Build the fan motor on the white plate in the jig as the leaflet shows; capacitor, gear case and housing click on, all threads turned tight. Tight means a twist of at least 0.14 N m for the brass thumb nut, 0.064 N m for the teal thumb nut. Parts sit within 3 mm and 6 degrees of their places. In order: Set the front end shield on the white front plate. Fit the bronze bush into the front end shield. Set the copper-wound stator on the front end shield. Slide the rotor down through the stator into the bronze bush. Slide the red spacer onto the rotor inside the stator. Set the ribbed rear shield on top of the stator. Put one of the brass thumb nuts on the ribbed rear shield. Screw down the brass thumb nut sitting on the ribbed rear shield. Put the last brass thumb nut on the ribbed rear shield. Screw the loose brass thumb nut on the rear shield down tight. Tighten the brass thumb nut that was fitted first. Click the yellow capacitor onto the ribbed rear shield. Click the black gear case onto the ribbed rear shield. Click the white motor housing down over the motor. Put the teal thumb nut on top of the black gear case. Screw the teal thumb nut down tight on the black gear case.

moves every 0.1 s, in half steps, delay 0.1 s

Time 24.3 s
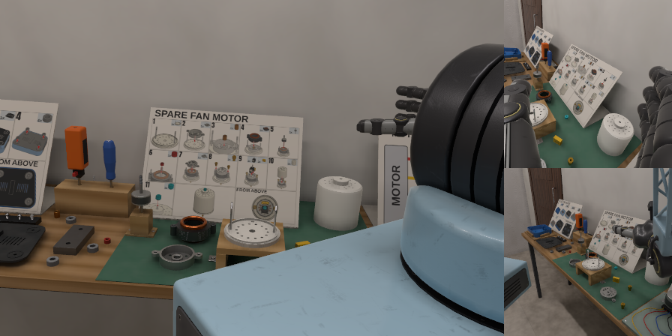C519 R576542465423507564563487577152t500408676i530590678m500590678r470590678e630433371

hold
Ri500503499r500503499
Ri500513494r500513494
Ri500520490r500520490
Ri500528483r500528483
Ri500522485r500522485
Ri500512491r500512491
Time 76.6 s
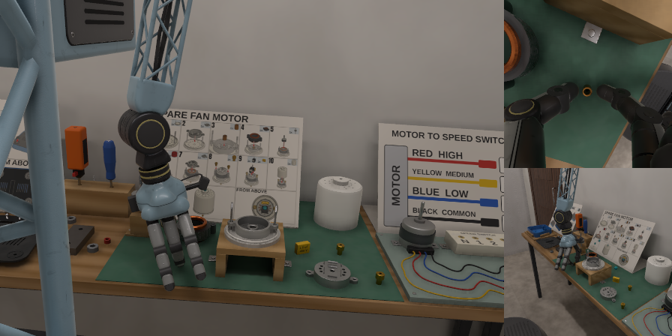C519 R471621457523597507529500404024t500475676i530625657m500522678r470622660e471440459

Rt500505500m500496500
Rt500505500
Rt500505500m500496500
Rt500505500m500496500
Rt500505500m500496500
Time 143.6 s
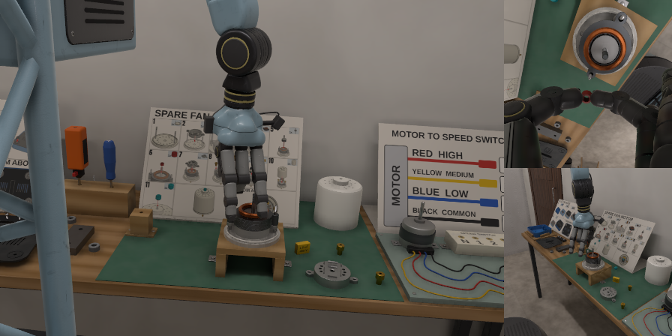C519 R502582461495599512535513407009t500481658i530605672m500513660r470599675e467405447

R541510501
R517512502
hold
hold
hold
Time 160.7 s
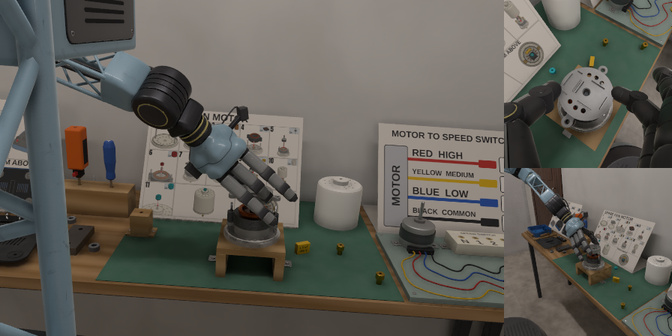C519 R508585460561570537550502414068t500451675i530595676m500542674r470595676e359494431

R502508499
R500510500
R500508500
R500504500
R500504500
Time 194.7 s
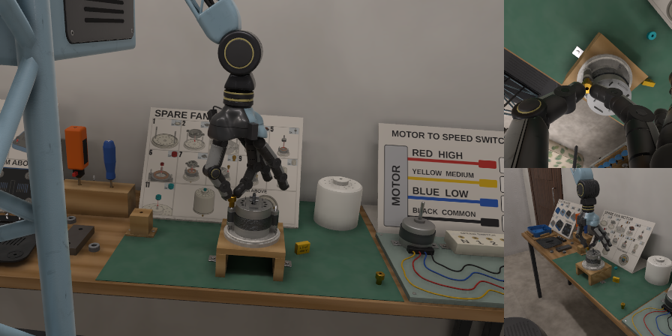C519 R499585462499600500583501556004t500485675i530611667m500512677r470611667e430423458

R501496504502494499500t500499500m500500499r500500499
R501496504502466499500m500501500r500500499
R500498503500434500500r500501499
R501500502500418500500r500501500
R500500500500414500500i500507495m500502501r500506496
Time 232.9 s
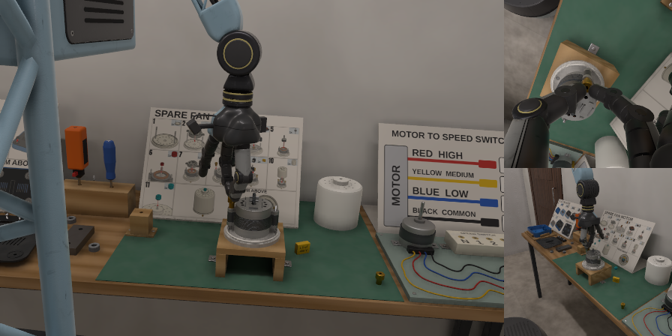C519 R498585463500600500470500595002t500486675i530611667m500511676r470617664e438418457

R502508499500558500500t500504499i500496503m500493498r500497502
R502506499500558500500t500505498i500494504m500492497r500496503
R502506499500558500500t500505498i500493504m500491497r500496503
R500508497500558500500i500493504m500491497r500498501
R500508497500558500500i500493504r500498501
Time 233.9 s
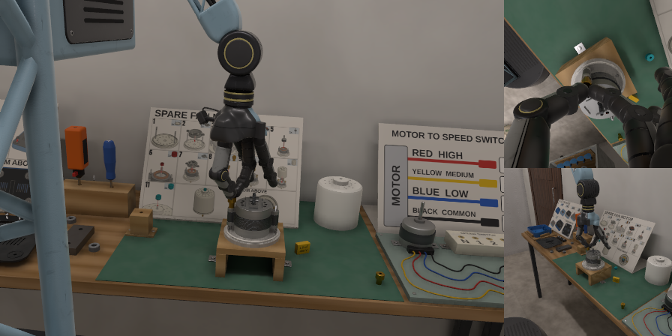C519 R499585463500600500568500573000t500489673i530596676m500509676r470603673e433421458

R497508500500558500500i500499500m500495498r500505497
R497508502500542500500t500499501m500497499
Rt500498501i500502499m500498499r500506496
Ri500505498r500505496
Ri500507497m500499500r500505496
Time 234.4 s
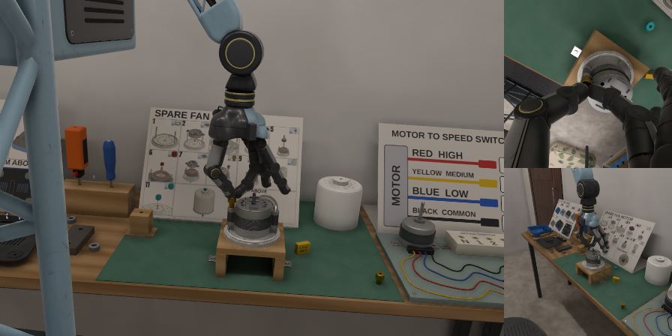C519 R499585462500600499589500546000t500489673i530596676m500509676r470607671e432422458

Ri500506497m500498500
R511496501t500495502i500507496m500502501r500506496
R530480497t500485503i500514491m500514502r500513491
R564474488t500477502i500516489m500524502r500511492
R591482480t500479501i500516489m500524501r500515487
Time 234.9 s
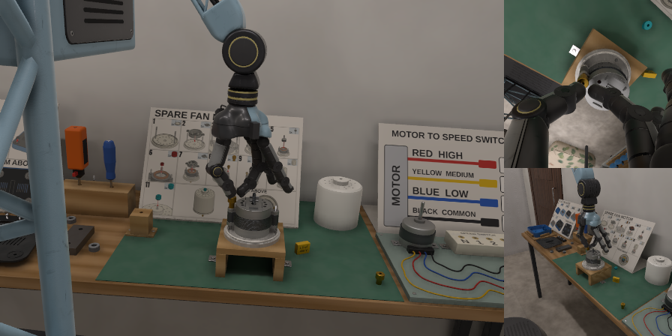C519 R503583462500600500589500547013t500480676i530609668m500516678r470612668e436421458

R609498477t500485500i500511492m500518500
R611508477i500507494m500508500r500510491
R611514477r500509492
R609520477i500502498
R607526478r500505496
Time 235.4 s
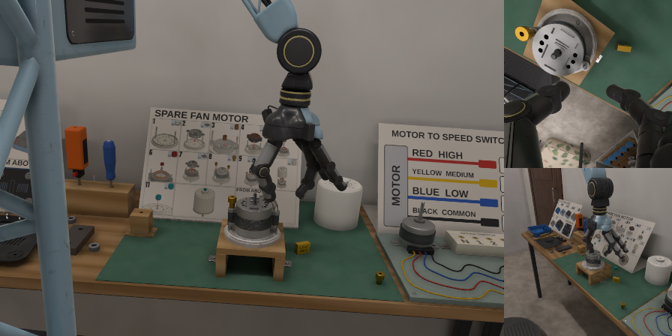C519 R532584456499600499589501546051t500462676i530624658m500536678r470622660e458429459

R607528478502500499500
R605532479r500501499
R603538479
R600546479
R598552480
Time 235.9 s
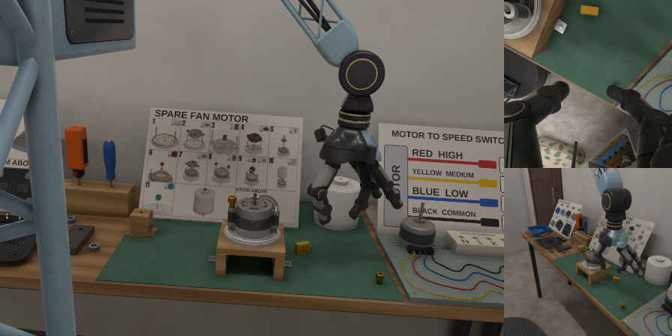C519 R557591451499600500589501547051t500462676i530625657m500536678r470625657e476440458

R585560482
R572566485e573564477
R547564492e551552481
R520556497e531544488
R503536500e510530497
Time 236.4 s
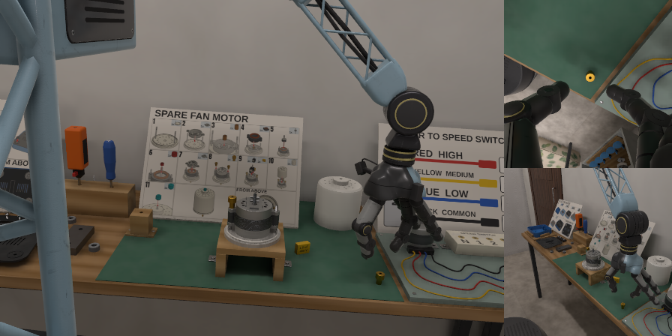C519 R578608447499600500589501547051t500462676i530625657m500536678r470625657e496460453

R500514500
hold
hold
R498510501t500501500m500499500
R499520498t500505500m500496500
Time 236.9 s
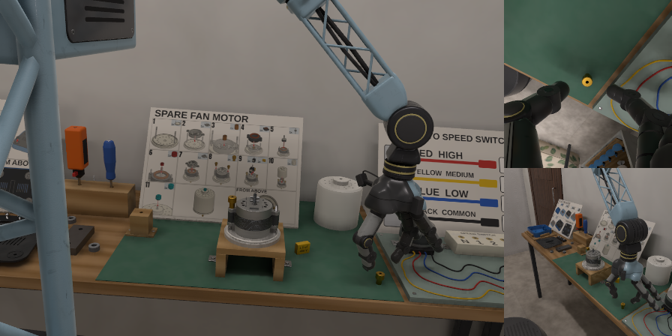C519 R578612447500600500589500546051t500462676i530625657m500536678r470625657e496462453

R500526497t500508500m500492500
R502526499t500505500m500490500
R500526500t500505500m500495500
R498522501t500502500m500499500
R498516501t500509498i500497502m500489497r500498502
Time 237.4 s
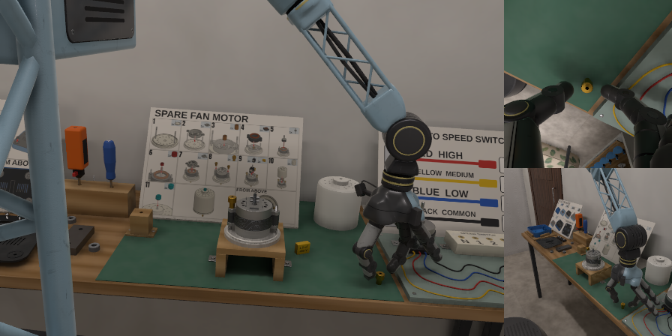C519 R579618447500600500589500546036t500468676i530625657m500528678r470625657e497467452

R500510500t500502500i500500501m500498500r500499500
Rt500503499m500496499
Rt500500501i500502499m500503501r500501499
Rr500503497
Rr500503497
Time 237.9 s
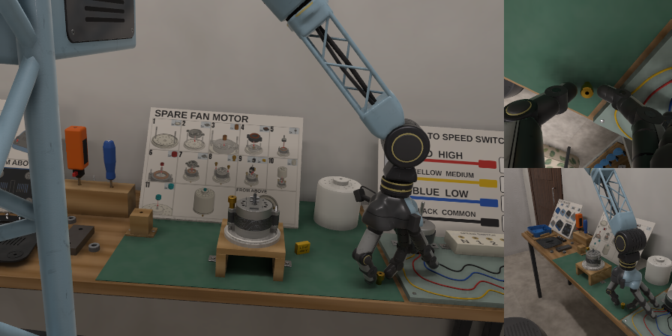C519 R578620447500600500589500546027t500473676i530625657m500524677r470621660e498469452

Rt500501500m500499500r500504497
Rt500505500m500496501
Rt500506500
Rm500495500
Rt500505500m500494500
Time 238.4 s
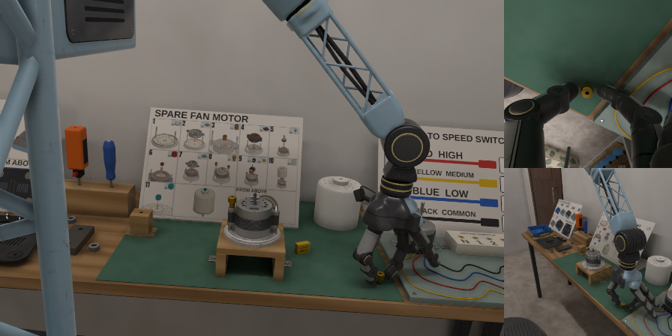C519 R578620447500600500589500546021t500477676i530625657m500521679r470624657e498469452

Rt500505500m500494500
Rt500505500m500494500
Rt500503499m500496498r500499501
Rt500506497i500497503m500490495r500495504
Rt500510495i500493506m500484492r500493506
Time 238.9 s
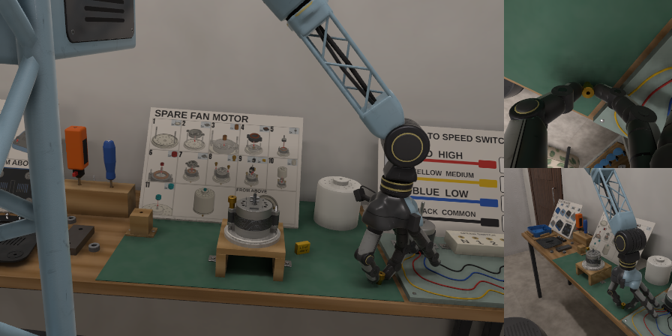C519 R578620447500600500589500546014t500480676i530625657m500518679r470624657e498469452

Ri500491508m500483493r500492506
R500500500t500510496i500492506r500492506
Ri500492506r500492506
Ri500493505r500492505
Rr500492505
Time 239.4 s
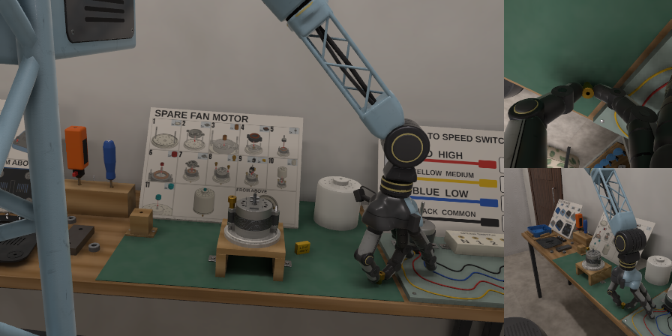C519 R578620447500600500589500546012t500481675i530610669m500516678r470612666e498469452

Rr500492505
Ri500501499r500492505
Rr500492505
Rr500492504
hold
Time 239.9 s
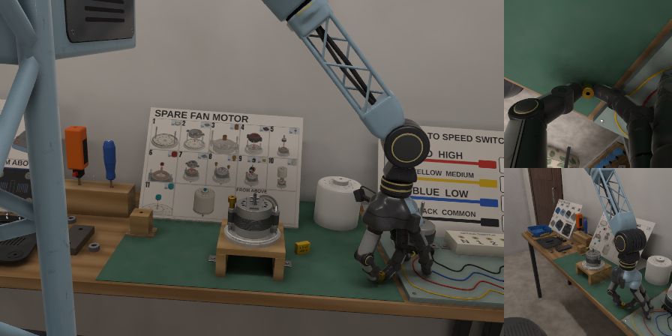C519 R578620447500600500589500546012t500481675i530603673m500516678r470600674e498469452

hold
R496470501500494500500r500498501
R490440503500486500500
R472416509502472499500
R450412513500456500500
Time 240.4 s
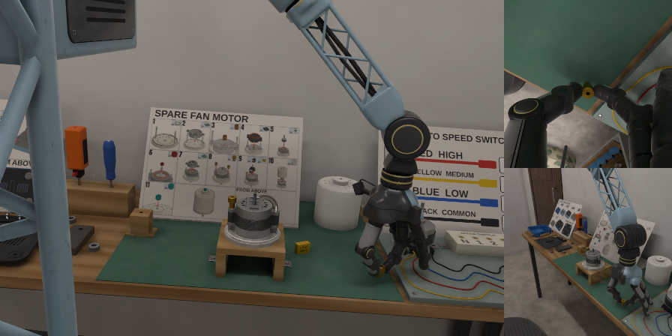C519 R577612447500600501585499553012t500481675i530603674m500516678r470595676e494459453

R433412518500444500500
R423420521500438500500e443402508
R417430523501434502500e444404503
R413436524500430503500e444414500
R410442524498430501500
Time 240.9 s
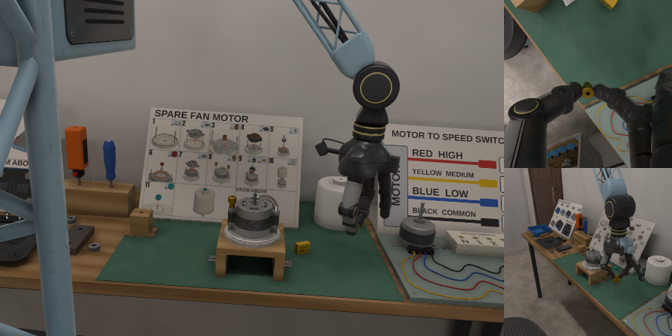C519 R558591452501600503546497589012t500481675i530603674m500516678r470595676e480433455

R407444526500432500500
R402448527501434502500
R401454528500438503500
R404464526498448501500
R411478526500460500500
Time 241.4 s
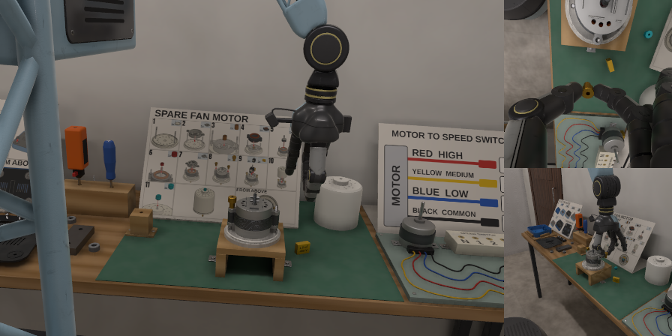C519 R533578459500600504488496599012t500481675i530603674m500516678r470595676e463414453

R441504518501476502500
R472524506500488503500e501510504
R494524502e511514504
hold
hold
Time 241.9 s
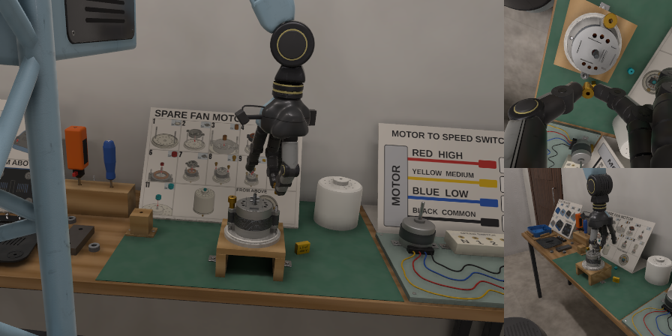C519 R522580462499600504472496596012t500481675i530603674m500516678r470595676e460414453

hold
R500502500
R502506499
R500508497
R500510497502500499500
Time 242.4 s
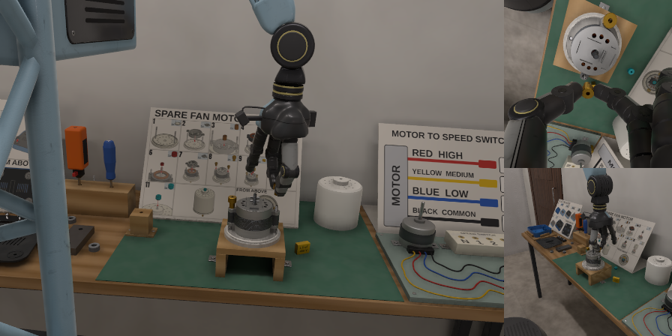C519 R522580462498600504472496596012t500481675i530603674m500516678r470595676e461415453

R500512497
R499512496502500499500
R500510497
R502510499
R502510499
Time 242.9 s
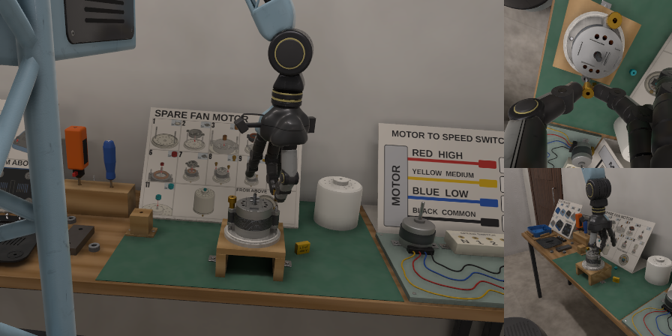C519 R522583461499600505472495596012t500481675i530603674m500516678r470595676e463416454

R500510500
R500508500
R500508500
R499506498
R499504498
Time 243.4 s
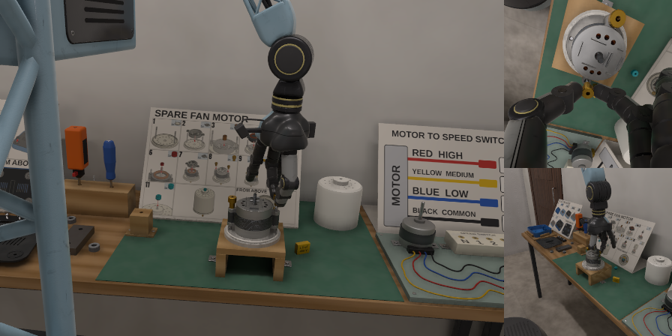C519 R522586461499600505472495596012t500481675i530603674m500516678r470595676e464418454

R500504500
R500504500
R500504500
R499504498
R500504500
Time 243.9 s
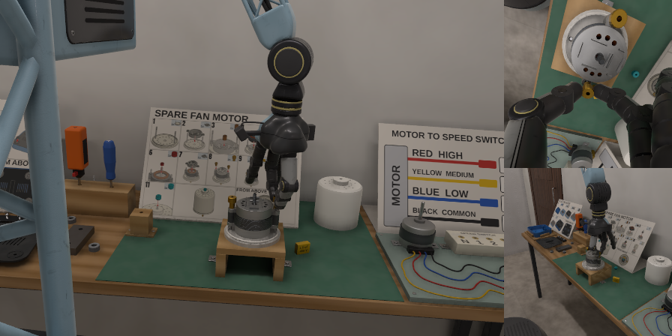C519 R522587461499600505472495596012t500481675i530603674m500516678r470595676e464419454

R500504500
R500504500
R502504499
R502504499
hold
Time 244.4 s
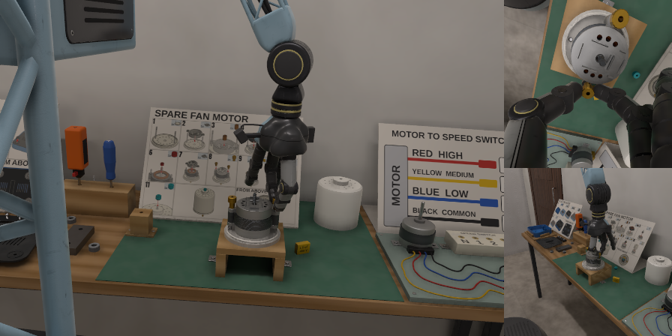C519 R522588461499600505472495596012t500481675i530603674m500516678r470595676e465419455

R500500500
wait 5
Rt500505498i500503498m500492497
Rt500501500i500501500m500499500
Rt500499500m500501500
hold
Rt500499500i500501500m500501500
Rt500498500m500501500r500502499
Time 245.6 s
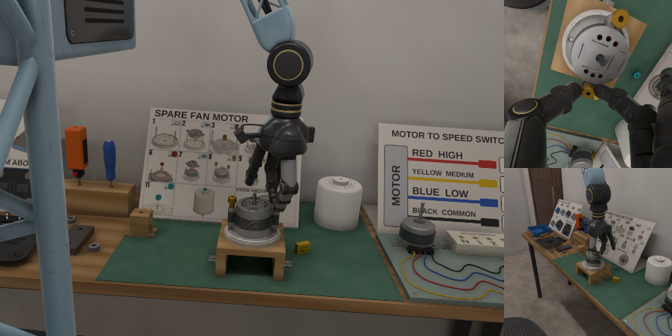C519 R522588461499600505472495596016t500479676i530604673m500519678r470595676e464419455

Rt500494500i500503498m500505500r500505497
Rt500492500i500509494m500507500r500516491
Rt500494500i500516489r500517490
Rt500497500i500513491m500503500r500516490
Ri500507495r500514490
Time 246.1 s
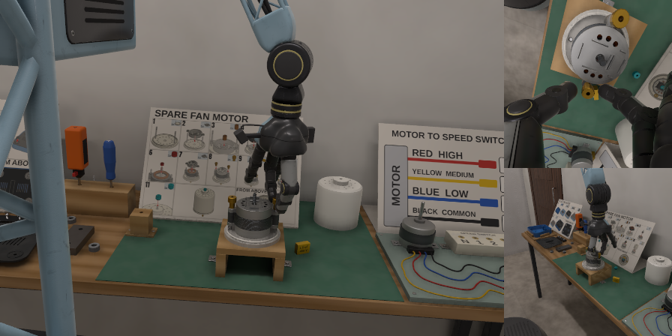C519 R522588461499600505472495596030t500472676i530615666m500525678r470612666e464419455

Ri500505496r500511491
Ri500505495r500508494
hold
Ri500505496
Ri500503497
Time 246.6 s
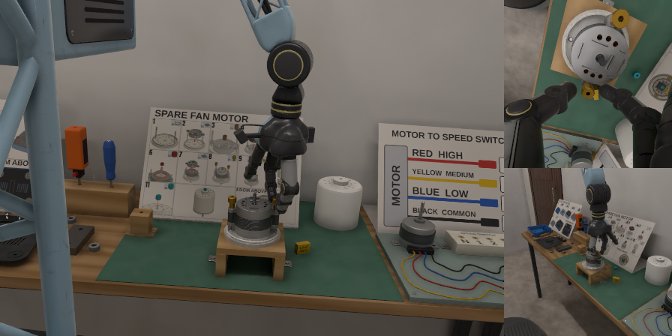C519 R522588461499600505472495596030t500472676i530617663m500525678r470625657e464419455

hold
Ri500505496
Ri500510491
R500486500497500500500t500503500i500508493m500496500
R500462503493500498500t500507500m500493500
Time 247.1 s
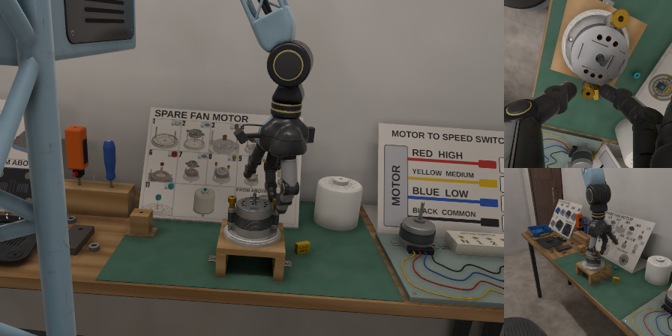C519 R522587461499600504472496596029t500473676i530622660m500525678r470624657e463419455

R498458504490482497500t500510500m500495500
R498478501494448499500t500505500m500495500
R500498500497422500500t500505500m500495500e526482488
R502502499500412500500t500504498i500502498m500492497
R499500498498410501500t500500501i500503497m500499500
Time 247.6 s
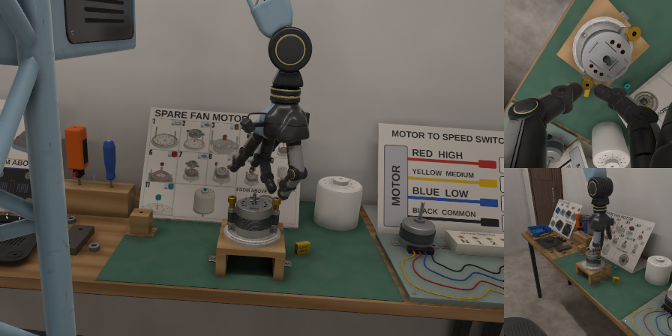C519 R522582462501600500430500571011t500481675i530622660m500516678r470624657e463414452

R496498498498408501500t500501500m500498500
R498500501501406502500t500510497i500501499m500486495r500498502
R502500499501404502500t500501500i500503497m500500501r500500499e553476474
R502500496498400501500i500505496
R499498498500396500500m500507503
